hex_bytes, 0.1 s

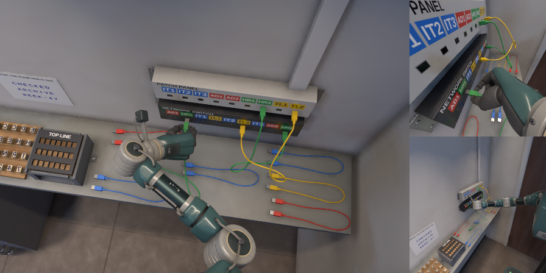R -52 1017 442, 11 71 70, 99 -1 -15, 3, tips 16 34 124, 16 58 126, 7 44 64, -10 42 58, -22 41 52. Base. Camera 2076, 0 93 38, 100 0 0

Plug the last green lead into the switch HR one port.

8057FA814800800800FFF800800800800800800800800800800800800800800800800800800
